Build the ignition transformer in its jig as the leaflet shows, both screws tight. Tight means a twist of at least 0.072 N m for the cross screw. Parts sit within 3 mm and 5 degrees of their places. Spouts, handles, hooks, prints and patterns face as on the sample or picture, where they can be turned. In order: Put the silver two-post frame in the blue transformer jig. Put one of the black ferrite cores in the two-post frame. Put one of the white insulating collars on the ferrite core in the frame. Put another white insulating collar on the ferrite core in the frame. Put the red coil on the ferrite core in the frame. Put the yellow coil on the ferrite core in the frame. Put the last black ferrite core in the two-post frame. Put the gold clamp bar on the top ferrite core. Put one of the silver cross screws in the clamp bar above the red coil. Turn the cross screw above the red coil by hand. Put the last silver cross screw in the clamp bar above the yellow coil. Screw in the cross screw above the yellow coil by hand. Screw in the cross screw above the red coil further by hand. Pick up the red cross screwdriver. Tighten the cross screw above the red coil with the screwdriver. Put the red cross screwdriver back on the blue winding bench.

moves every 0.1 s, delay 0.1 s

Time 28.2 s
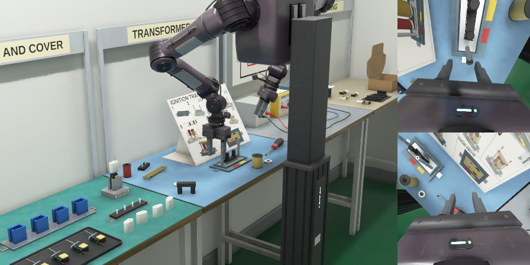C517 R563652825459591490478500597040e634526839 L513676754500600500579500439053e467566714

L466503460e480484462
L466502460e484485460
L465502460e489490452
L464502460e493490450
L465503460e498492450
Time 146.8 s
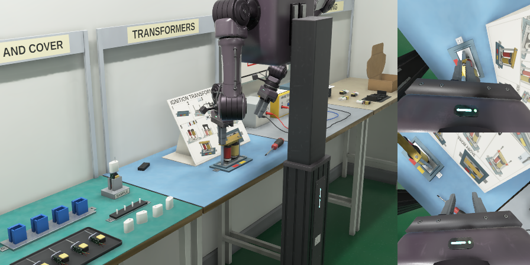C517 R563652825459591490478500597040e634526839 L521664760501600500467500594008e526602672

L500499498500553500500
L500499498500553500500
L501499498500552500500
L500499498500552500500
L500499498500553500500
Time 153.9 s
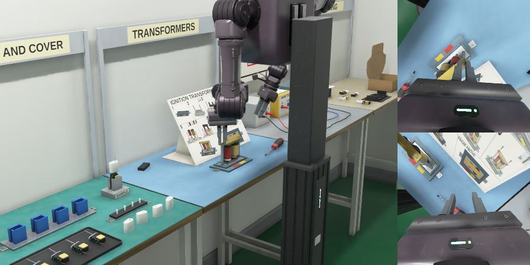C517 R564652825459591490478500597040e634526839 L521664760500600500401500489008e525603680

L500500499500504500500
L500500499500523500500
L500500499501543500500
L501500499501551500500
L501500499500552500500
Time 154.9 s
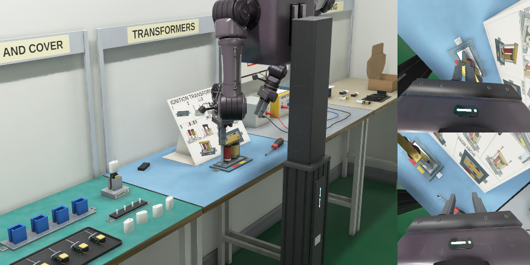C517 R563652825459591490478500597040e634526839 L521664760500600500477500597007e525602673

L501500498500553500500
L501500498500553500500
L501500498500553500500
L501500498500552500500
L500500498499552500500
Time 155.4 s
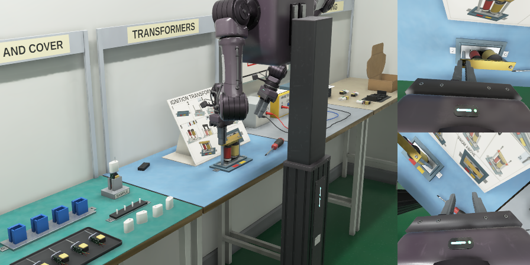C517 R564652825459591490478500597040e634526839 L521664761500600500570500571007e526602670

L500500498499553500500
L500500498500553500500
L500500497500553500500
L500500497500553500500
L500500498499552500500
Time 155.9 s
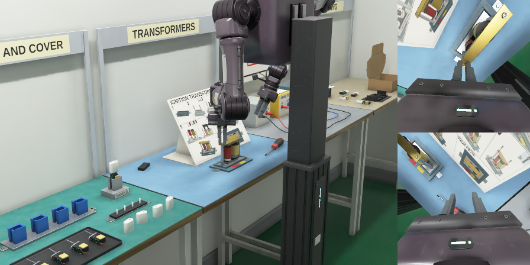C517 R564652825459591490478500597040e634526839 L521664761500600500598500478007e527602671

L499500498499552500500
L499500498500553500500
L499500498500553500500
L499500498500552501500
L499500498500552501500
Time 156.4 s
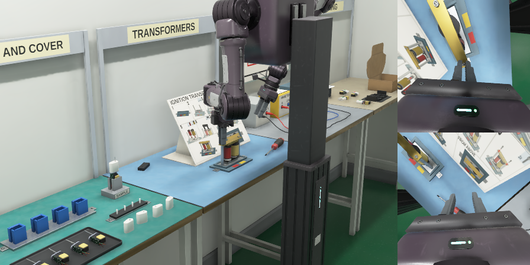C517 R564652825459591490478500597040e634526839 L521664761500600500534500406007e527602675

L499500498500553500500
L499500498500552500500
L499500498500552500500e496500508
L499500499500553500500e497500504
L499500499500553501500e498500501
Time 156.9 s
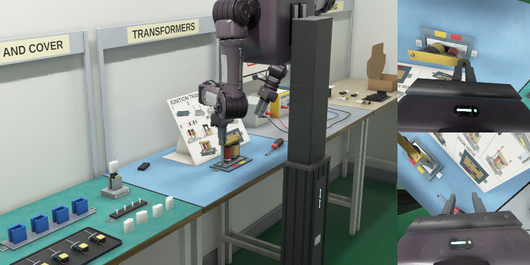C517 R564652825459591490478500597040e634526839 L521664760500600500439500421007e526603680

L499500499500553501500e498501501
L500500499500553500500e498500501
L500500499500549500510e500500501
L500500499500531500508
hold
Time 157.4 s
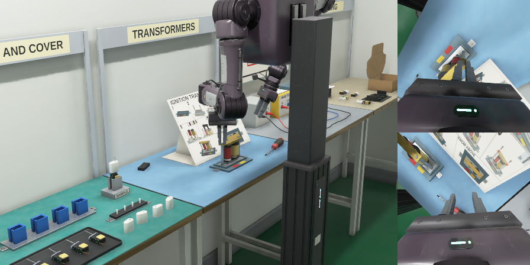C517 R564652825459591490478500597040e634526839 L521664760499600500400499503008e526603680

hold
hold
hold
hold
hold
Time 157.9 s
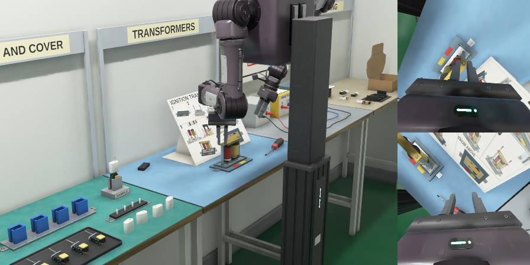C517 R564652825459591490478500597040e634526839 L521664760500600500400500507015e526603680

hold
hold
R503502500501508499512 L501494499
R506504501501517497500 L501489499501499499500e515499498
R510506502501524496500 L503485498506491499500e504497485
R512508502500528495500 L505483496510483501500e482497472
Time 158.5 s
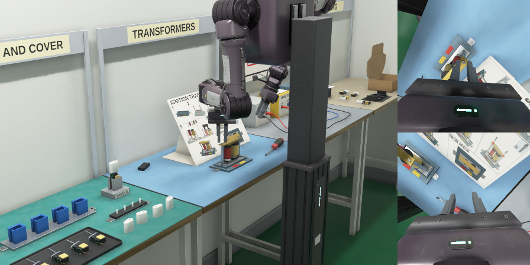C517 R565653826461592498495500600040e635527839 L521661761500600502400500504015e529603680

R511508501499528494500 L509487494512480502500
R510507502499526495500 L514492492513480502500
R509506502499523496500 L514496491512481502500
R508506501499520496500 L513499491510483502500
R508505501499518497500 L513499492508485503500
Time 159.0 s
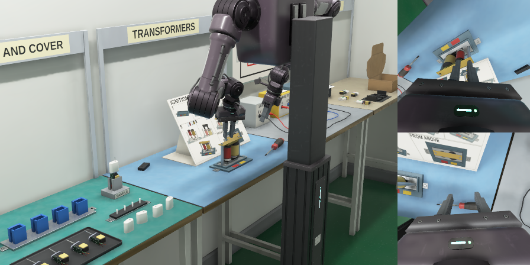C517 R571658827472595513542500591052e639533836 L527655757492597522405499468015e502596665

R509505501499517497500 L512498492508486503500
R509505500498517497500 L512498491508486503500
R507504500498517497500 L511499489507486504500
R507504500498517497500 L511499488506486505500
R509506499497520497500 L512498487507483506500
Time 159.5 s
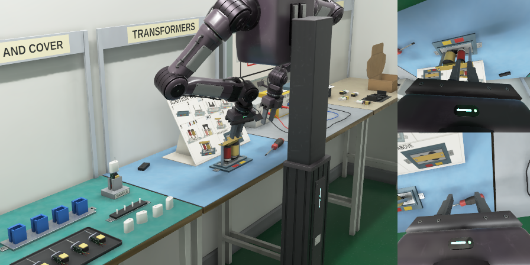C517 R575661828483597517570500572052e642539833 L533654753478592532418500443015e475584682

R511507499496526497500 L515497485509479508500
R513508500496529497500 L514497486508481508500e517505546
R514509500495530498500 L511498489505486507500e519509524
R512508499495531498500 L507498492503492504500e513507509
R511508497494531498500 Le505504502
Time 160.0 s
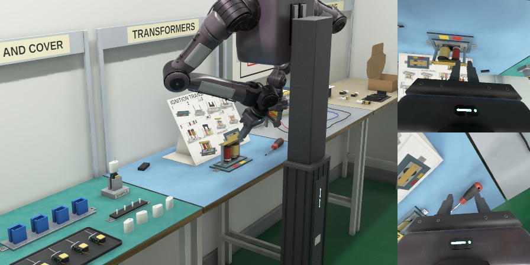C517 R582665829496599514596500528052e644547828 L539653748456583533439500421015e478583708

R511508498494530499500
R511508499495530500500
R511510498495531501500e503507493
R511512498494530501500e504509491 L501500499
R507512499496524501500e505515486
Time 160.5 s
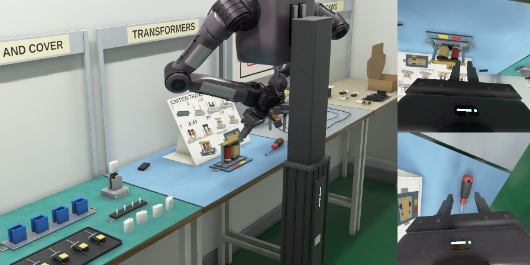C517 R587671828502600504595499470052e646553824 L539653747455583533440500420015e480584708

R504512499498515501500e505517484
R501508498499507501500e503512489
hold
R500500499
hold
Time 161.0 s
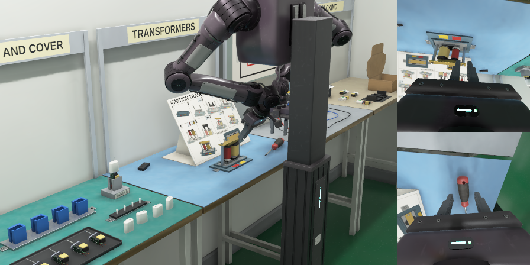C517 R589675828501600500588499452052e648559818 L539653747455583533440500420015e479584708

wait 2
R500502498
R500507498e501510490
R501515498e501518484
R501521499e498520486
R500522499
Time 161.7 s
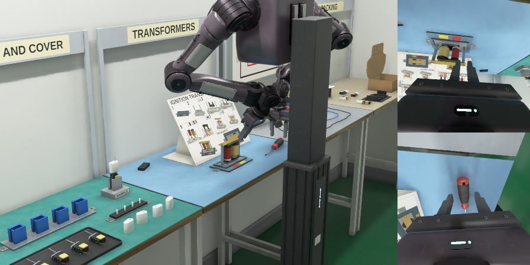C517 R589679828501600500588499452052e648563814 L539653747455583533440500420015e480584708

R500520499
R500514499
R500508499501500501460
R500504499501500501460
R501501498500500500460
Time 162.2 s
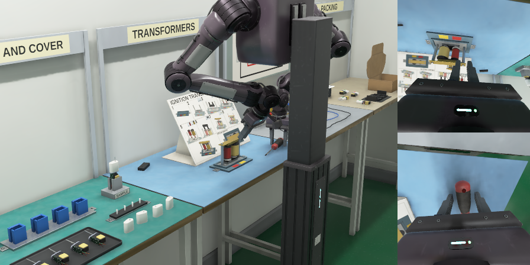C517 R589689828500600500588500452052e646570810 L539653747455583533440500420015e480584708

hold
R500499499500500500464
hold
R500498499
R500493499
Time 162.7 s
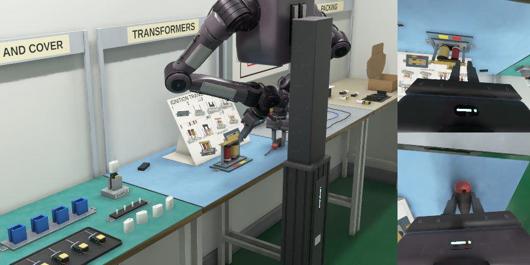C517 R589689828500600500588500452033e646571810 L539653747455583533440500420015e480584708

R500487498502497499500
R496480495505487498500
R490475491509478497500
R484474486512473496500
R479475483513471497500
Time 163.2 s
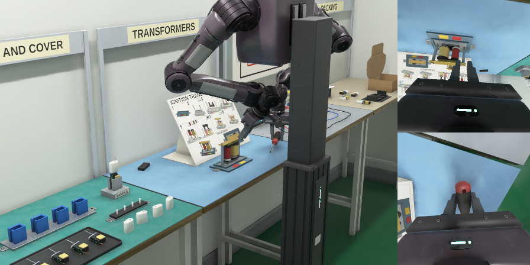C517 R586680826502599510597500474033e647565813 L540653747455583533440500420015e480584708

R476476481513471500500
R475477481513471501500
R477478481512473502500
R478479482511474503500
R477478482511474505500
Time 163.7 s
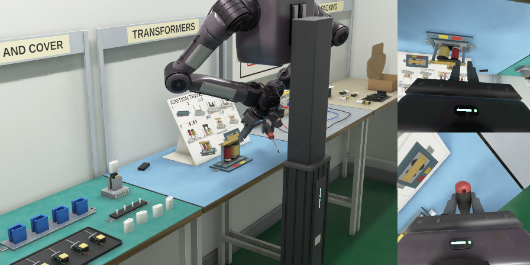C517 R573667816491594532596500527033e645560821 L539653747455583533440500420015e480584708

R477478482511474506500
R477477481511473507500
R475476479511472508500
R474475478511472509500
R473475477510471510500
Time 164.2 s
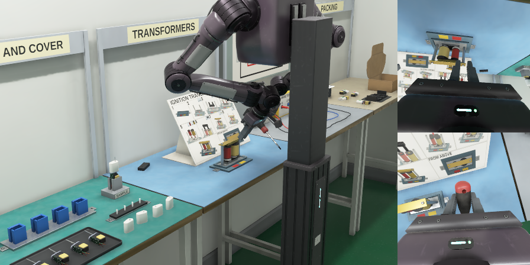C517 R560655806461584538570501571033e642563822 L539653747455583533440500420015e480584708

R473475476508471511500
R473475475506471512500
R474475473504471512500
R475475473503471512500
R475475472502470513500
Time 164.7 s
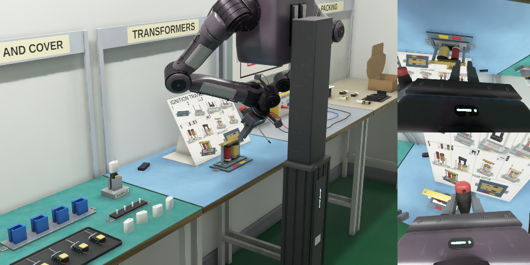C517 R545642793428568517522500597033e642558825 L539653747455583533440500420015e480584708

R476474471500470513500
R477474471498471513500
R478475471497471513500
R479475471496470512500
R480474471495470512500
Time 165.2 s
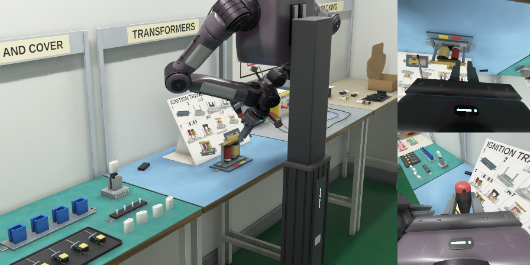C517 R532628778416547471468500595033e639550832 L539653747455583533440500420015e480584708

R481474471493471511500
R482475472492471510500e479518506
R483478473492470509500
R485484476491470508500
R489494480490471507500
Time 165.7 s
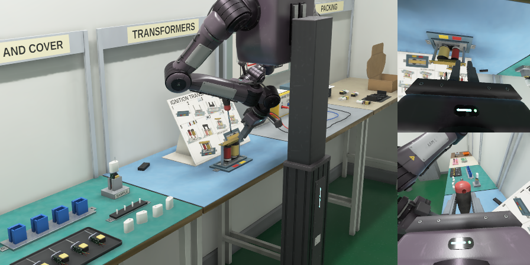C517 R522615763439524424422500563033e630557835 L539653747455583533440500420015e480584708

R495506485490473505500
R499512490491478503500
R501513495494485502500
R502509497497492501500
R501505498
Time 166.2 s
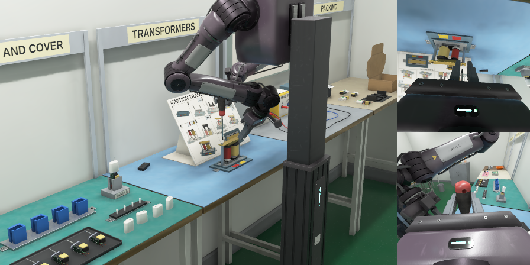C517 R520619758472506404404500528033e606572835 L539653747455583533440500420015e480584708

R501502498
hold
hold
hold
hold
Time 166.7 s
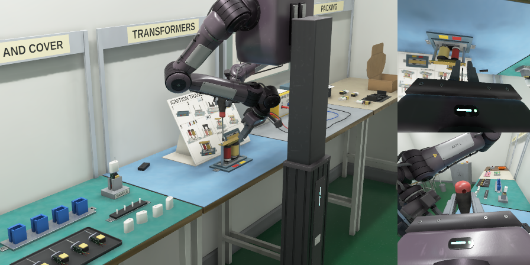C517 R520620757474506404404500527033e604572835 L540653747455583533440500420015e480584708

hold
hold
R500502498
R499505498
R499505498
R499504498
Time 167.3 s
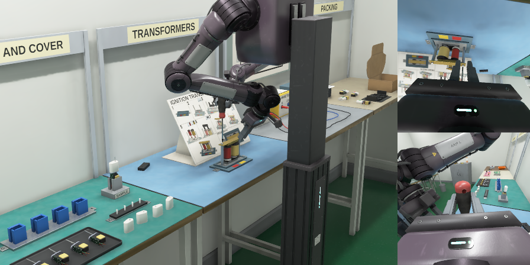C517 R520621757473506404404500527033e603573835 L539653747455583533440500420015e480584708

R500504498
R500503499500501500500
R500503499500504500500
R500502499500508500500
R500502499500511500500
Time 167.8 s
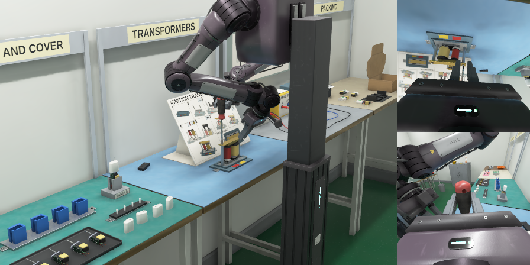C517 R519623757471506404404500529033e604573834 L540653747455583533440500420015e480584708

R499502499500512500500
R499502499500512500500
R499502500500512500500
R499502500500512500500
R499502500500512499500
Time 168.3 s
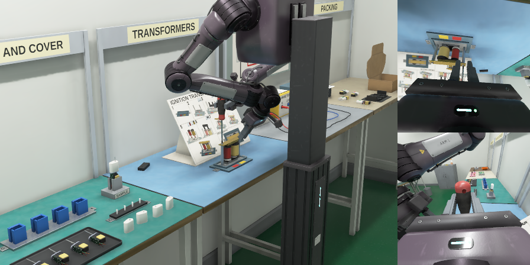C517 R519623758452505413412500548033e616573831 L540653747455583533440500420015e480584708

R499502500500512499500
R499502500500512500500
R499502500500512500500
R499502500500512499500
R499502500500512499500e512498495
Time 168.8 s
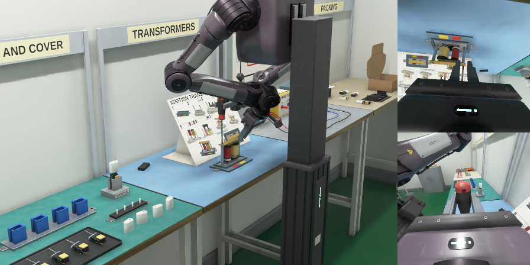C517 R518623758434505425425500566033e625572827 L540653747455583533440500420015e480584708

R500501500500511499500
R500499500500504500500
R501495500500497500500
R503490501500496499500
R507488505500496500500
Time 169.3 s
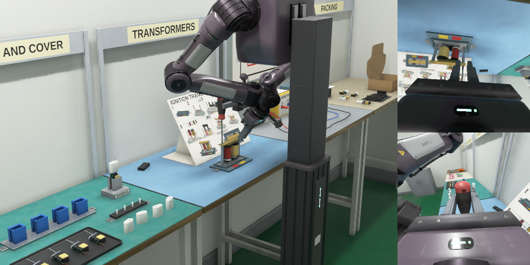C517 R518622759427505432432500573033e628571826 L539653747455583533440500420015e480584708

R514491515500493500500
R522496524500490500500
R527497531500488501500
R529497534500486500500
R526498531500487500500
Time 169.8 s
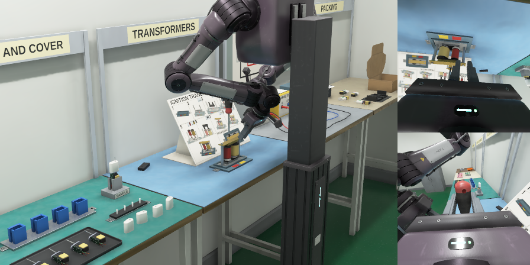C517 R527618769438506422422500562033e630561833 L540653747455583533440500420015e480584708

R521499524500490500500
R514502514500494500500
R507504506500496501500
R503503501
R501502499
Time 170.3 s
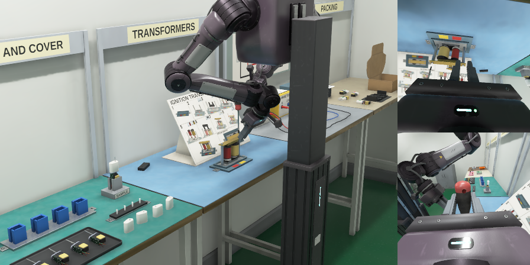C517 R537619781451505413413500549033e628556836 L539653747455583533440500420015e480584708

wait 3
R500499498
hold
hold
R500502498
R501505498
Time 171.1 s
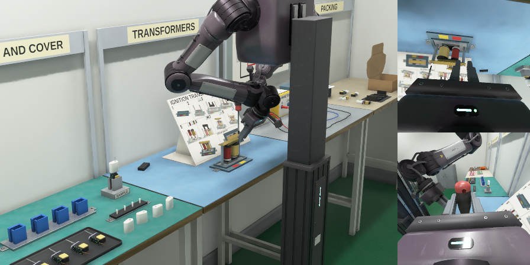C517 R537620781452505413412500548033e628556836 L539653747455583533440500420015e480584708

R501506499
R500505499
R500504498
R500504498500501499500
R500502499501505499500
